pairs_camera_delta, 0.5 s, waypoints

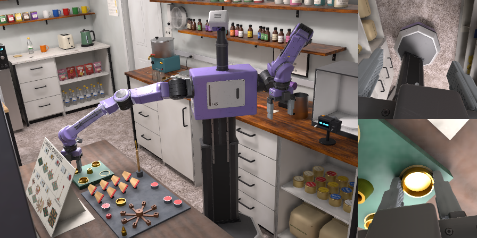R -550 270 1945, 7 92 38, -99 2 12, 44. L 454 -23 1643, 6 92 38, -94 18 -29, 94. Base. Camera 987, -7 -92 -38

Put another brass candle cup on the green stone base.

R: position x=+0 y=+0 z=+1 grip=+14 | L: position x=+0 y=+0 z=+0 | base forward=+0 left=+0 turn_left=+0.0
